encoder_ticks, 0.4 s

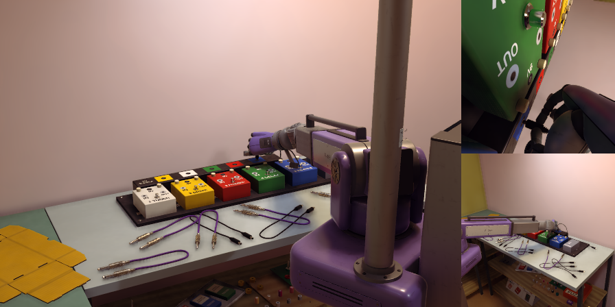R joints 42 78 177 69 -38 -152, 729 -463 84, 63 -60 -48, 69 72 1, 0, tips 19 37 104, 20 57 104, 7 32 70, -8 28 64, -17 31 56. Torso joints 650. Base. Camera -486 1102 797, 61 -72 -34, -77 -64 -2
2522,2935,177,2834,1612,316,0,19,37,104,20,57,104,7,32,70,-8,28,64,-17,31,56,650,0,0,2048

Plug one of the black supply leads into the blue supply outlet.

2522,2933,177,2836,1613,313,0,22,58,89,23,39,90,7,32,70,-8,28,63,-16,31,57,649,0,0,2048
